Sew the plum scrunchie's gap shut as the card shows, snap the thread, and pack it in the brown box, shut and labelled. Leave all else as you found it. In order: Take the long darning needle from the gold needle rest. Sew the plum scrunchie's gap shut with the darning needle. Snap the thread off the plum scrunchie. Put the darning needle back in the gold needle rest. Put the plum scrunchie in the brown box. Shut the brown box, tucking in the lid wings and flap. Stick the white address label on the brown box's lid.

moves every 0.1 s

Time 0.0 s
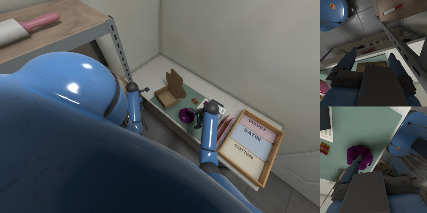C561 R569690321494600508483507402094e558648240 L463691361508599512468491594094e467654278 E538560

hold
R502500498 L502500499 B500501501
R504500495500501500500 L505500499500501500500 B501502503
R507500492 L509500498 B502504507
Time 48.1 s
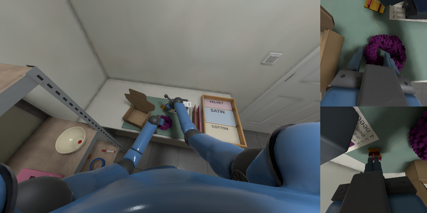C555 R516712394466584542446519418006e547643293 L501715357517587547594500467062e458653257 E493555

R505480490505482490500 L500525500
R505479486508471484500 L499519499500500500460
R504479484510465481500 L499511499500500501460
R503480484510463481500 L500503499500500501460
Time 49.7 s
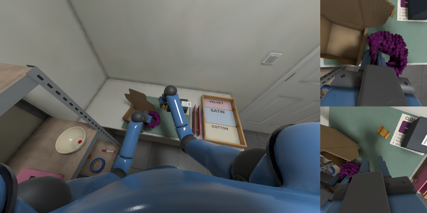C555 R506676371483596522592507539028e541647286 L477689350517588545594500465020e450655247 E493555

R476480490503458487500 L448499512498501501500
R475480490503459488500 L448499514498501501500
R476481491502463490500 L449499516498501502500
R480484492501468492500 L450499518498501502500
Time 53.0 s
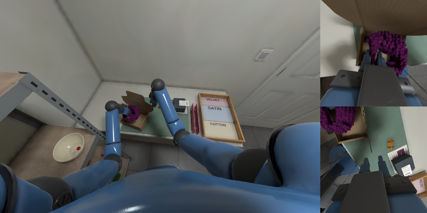C555 R492665365489598515537490592028e532642292 L438689362516591539593500463020e442652262 E493555

R488499504495500502500 L502511504
R486498506494500503500 L502520508
R486499506494500503500 L502528510
R492499504496500501500 L502532507
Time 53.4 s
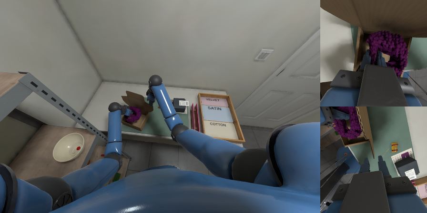C555 R486665368485599506537500593028e529637297 L439699366516591539593500463020e442651264 E493555

L501532502
L500530500
L500529499
L500528499
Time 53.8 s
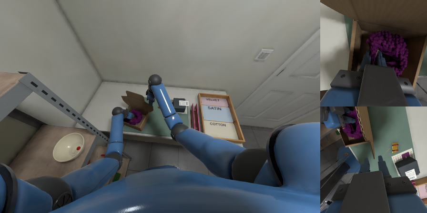C555 R486665368485599506537500593028e528636298 L439713366516591539593500463020e442651265 E493555

L500525499
R499500500 L500518500
L500511500500500500540
hold
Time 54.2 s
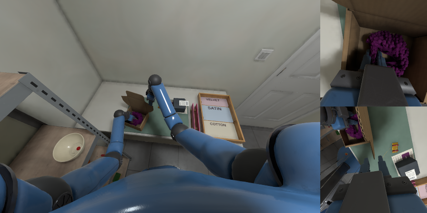C555 R486665368485599506537500593028e528636298 L439720366516591539593500463020e442651266 E493555

L500501499
hold
hold
hold
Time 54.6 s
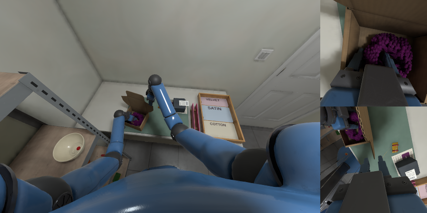C555 R486665368485599506537500593028e528636298 L439720366516591539593500463060e442651266 E493555

hold
hold
L500498500
L500493500
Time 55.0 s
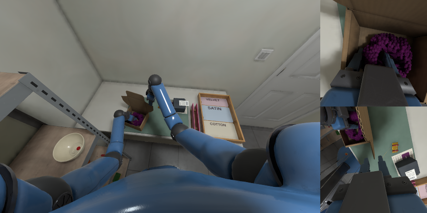C555 R486665368485599506537500593028e528636298 L439720366516591539593500463060e442651266 E493555

L500486500
L500473500
L500461500500500500468
L499452501500503501500
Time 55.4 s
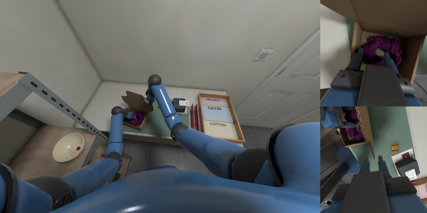C555 R486665368485599506537500593028e528636298 L439706366516591539593500462060e442651264 E493555

L497448503499507503500
L493448507498515508500
L489450510497523512500
L486451514496530514500
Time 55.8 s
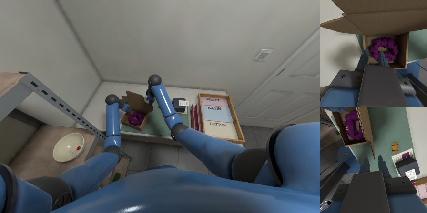C555 R485665368485599506537500593028e528636298 L435684369513594532578510439028e441648272 E493555

L485453517495535514500
L485458520494538514500
L485464523493541514500
L486475526492542513500
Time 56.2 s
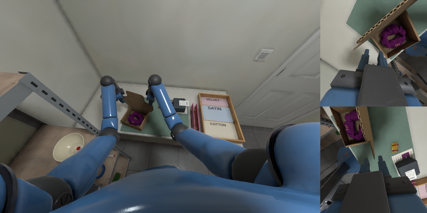C555 R486665368485599506537500593028e528636298 L428666379507598517527514405028e437636291 E493555

L487485529491542511500
L489494528492539508500
L491499526493534506500
L494502519495524504500
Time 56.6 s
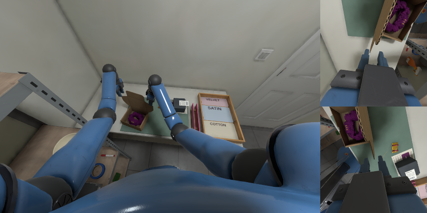C555 R486665368485599506537500593028e528636298 L424664390501600502472502404028e435616309 E493555

L497501512497515502500
L498501505499508501500
hold
hold
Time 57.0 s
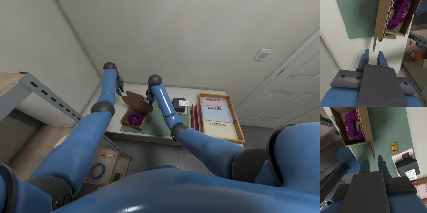C555 R486665368485599506537500593028e528636298 L423665393500600500462500407028e435608314 E493555

hold
R499505500500500499500 L500505499
R498511501499500498500 L499511499500499500500
R497518501498499495500 L499519499
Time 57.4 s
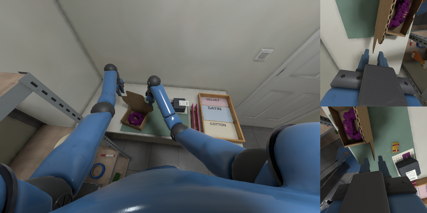C555 R485668368488599505537500593028e527636298 L423668392500600500463500407028e435609313 E493555

R497522501498499494500 L499523500
R498520501498500495500 L500520500
R498513500499500496497 L500513500500500500497
R499506500 L501506500
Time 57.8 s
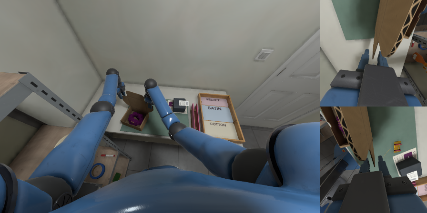C555 R484676368495600502536500593028e525635299 L423676392500600499463499407028e435608314 E493555

hold
R501499499500500500497
L500499500500500500497
R500500500500500500497
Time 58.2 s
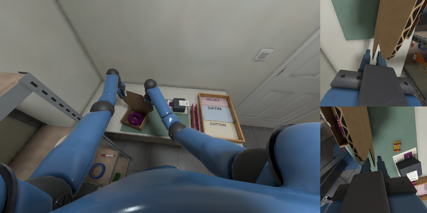C555 R484676368495600502536499593020e525635299 L423676392500600500463500407022e435608314 E493555

L499499500500500500497
R500500500500500500497
L500500499501500500497
R500499499500500500497
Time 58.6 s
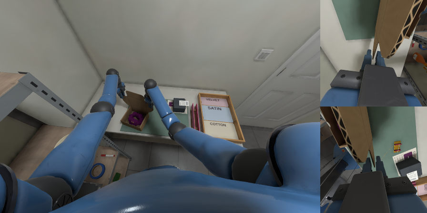C555 R484676368495600502536500593014e525635299 L423676392500600500463500407016e435608314 E493555

L501500499500500500497
R500499500500500500497
L500499500500500500497
R500500500500500500497
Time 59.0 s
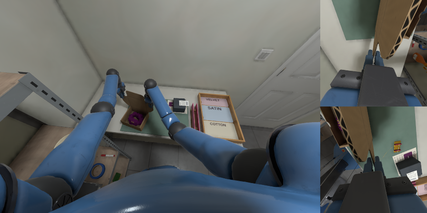C555 R484676368495600502536500593006e525635299 L423676392500600500463500407010e435609313 E493555

L500500500500500500497
R500500499500500500497
L500499500500500500497
hold
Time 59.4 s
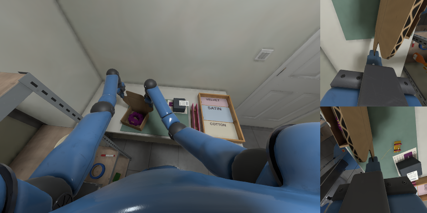C555 R484676368495600502536500593002e525635299 L423676392500600500463500407002e435608314 E493555

R500500500500501500500 L500499499500499500500
R500500499500504500500 L499500496500494500500
R500500498500508500507 L498500492500488500500
R498500495501514500500 L498500488501480499507
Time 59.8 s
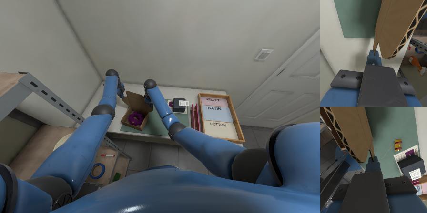C555 R484676368496600503545499590002e525635298 L422676390500600501476500403002e435612312 E493555

R497500492502520500500 L498500484501474499500
R495500490502524500500 L499500482502471499500
R494500490503526500500 L501501481502468498500
R493501491503527500500 L503501480502467498500
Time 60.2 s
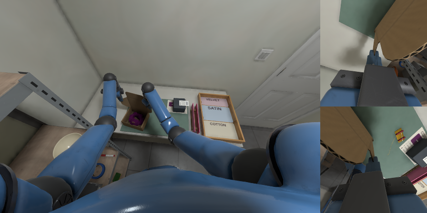C555 R482676364498600508574496567002e525638294 L422676383501600504521504402002e435624303 E493555

R492501492503527501500 L504501480502468498500
R490501493504527501500 L505502481502468497500
R490502493504527501500 L507502482502468496500
R489502494505527502500 L509503483503468496500
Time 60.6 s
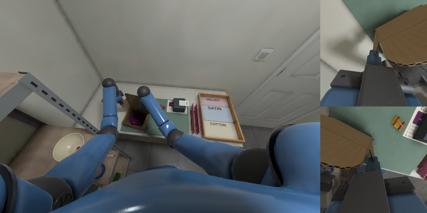C555 R478677361501599514595494532002e523639291 L424677374502600509565505424002e436634293 E493555

R489503494506527502500 L510503483504468495500
R490503495506526503500 L511503484505469494500
R490503497505524504500 L512503487507470492500
R491503497505522503500 L512503489510472492500
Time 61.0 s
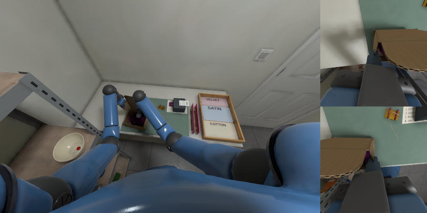C555 R473678359504598521600497494002e521640287 L429678368505598520593503463002e439642282 E493555

R492504497507520503500 L511504489512475492500
R495505495509514502500 L508505489514481492500
R497507492511508501500 L506507488516487493500
R498510489514502500500 L503510485520492495500
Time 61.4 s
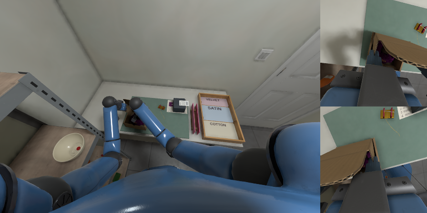C555 R471681356507593536597502475002e521643281 L432681363507590542599498488002e442651266 E493555

R500512487516499498500 L501513484523496496500
R500514487517498497500 L499514485525499496500
R499515487517499496500 L498515487525501497500
R498516488517499496500 L498516490525502497500
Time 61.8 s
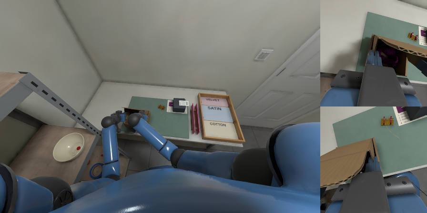C555 R471687351511580559598503478002e527650269 L432687357511569572599496488002e445656241 E493555

R498517490516498496500 L498516491525502497500
R499516492514497497500 L498515493522502498500
R499513494511498497500 L498512495519502499500
R500509496507499497500 L498509497516501500500
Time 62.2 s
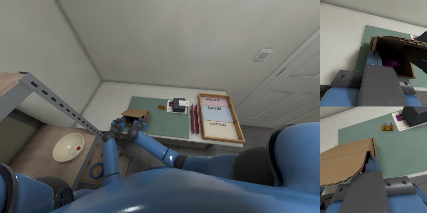C555 R471693347513565575598502481002e531652262 L431693354515544589599497485003e449656228 E493555

R500506498504499498514 L498506498512500500500
R500503499502499500500 L499503499506500500500
hold
hold
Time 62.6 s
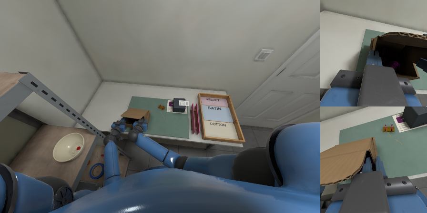C555 R471694347512563577598502483016e532653261 L430694353514536592599499485002e450656226 E493555

L501500500
R500500500
hold
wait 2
R500496496 L500500500501500500504
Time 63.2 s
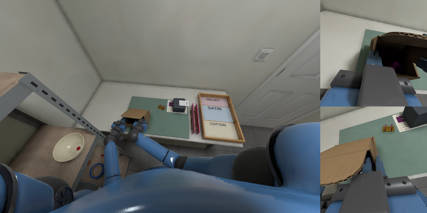C555 R471694347513563577598502483016e532653261 L431694353514536592599499485002e450656226 E493555

R499492491499500500500
R499487485494496503500
R501482481489492505500
R512478482486488506500
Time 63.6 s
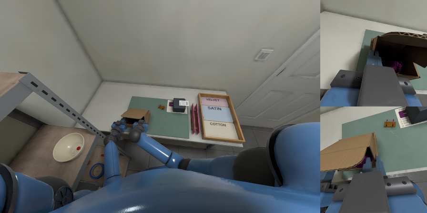C555 R471688340503572570599505491016e536654258 L431694353514536592599499485002e450656226 E493555

R522475487486484505500
R520468500487482504500
R510463512488481504500
R495466518489480504500
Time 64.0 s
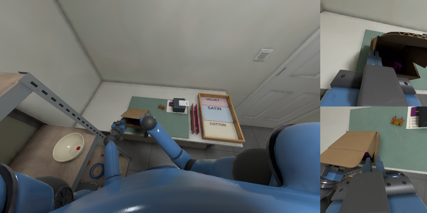C555 R477673341480583552598513517016e542655258 L430694354514536592599499485002e449656227 E493555

R481474517490480504500
R467485512492481504500
R460496505493482505500
R467505495495489504500
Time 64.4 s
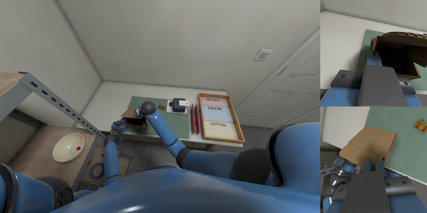C555 R463669345463586534589522541016e534651270 L431695353514536592599499485002e450656226 E493555

R478512488498496502500
R484516484
R487516484500499500500
R491514487
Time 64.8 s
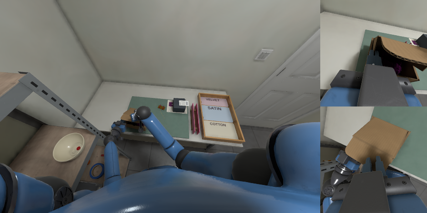C555 R456675339461586532587523543016e533652268 L431694353515535592599499485002e450656226 E493555

R494509492 L500500501499500500500
R499502499
R505495505500500500540 L500501500
R512487513499501501540 L499506498498500501500
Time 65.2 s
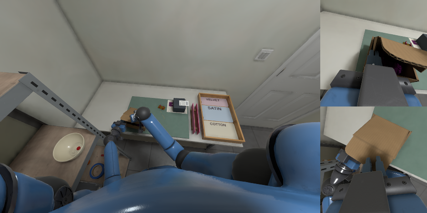C555 R457674339461586532587524543017e533652268 L431695353515536592599499484002e450656227 E493555

R518482520499501502540 L499511496497500500514
R522488530497502505540 L500512497497500500500
R523499539495503508529 L500510497
R518510542494503509500 L500508498498500500500
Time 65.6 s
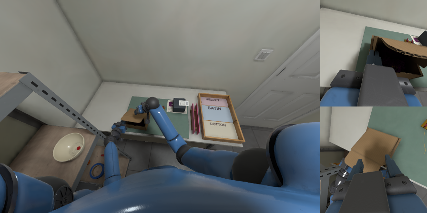C555 R466671353454584528586534538068e535650274 L430699352515538591599499484008e450656227 E493555

R511518542494503510500
R504524541494503510500
R499528540494504510500 L500499499
R492532535494504509500 L499496494498499500500
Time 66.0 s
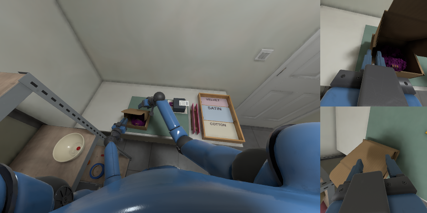C555 R467682371443579522581550530068e535646285 L430699352515540590599498484016e450656227 E493555

R487535530494503509500 L499492488495500501500
R485535523494502508500 L499485481490501502500
R485533517495502507500 L500480475486501502500
R489526508497502505500 L504474470480501504500
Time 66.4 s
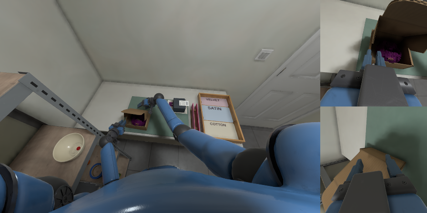C555 R461697380435574517575562522068e532638298 L430692342515555582599499483016e452655221 E493555

R495519499 L510469467475501505494
R498512495500500500500 L517465469477500505500
R499505496 L525465474482500504494
L531467486487500502500
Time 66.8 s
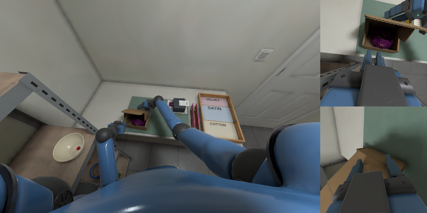C555 R460701379434573517575563522068e531636299 L439677330510578561599500484011e451655220 E493555

L535469498489500501500
L537471509490501501497
L537473516491501501500
L531479515492501501497
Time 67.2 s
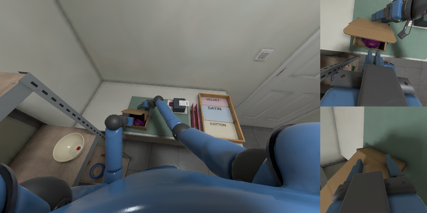C555 R460701379434573517575562522068e531637299 L454665334508586550599500484010e447656234 E493555

L521486510494501501497
L511492505497501500497
hold
hold
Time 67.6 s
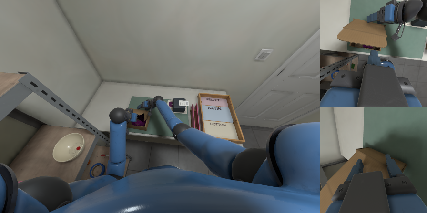C555 R460701379434573517575562522068e530637299 L458662336508588546599500483000e448656244 E493555

hold
hold
hold
R501500501497504501500 L502499511493501501500
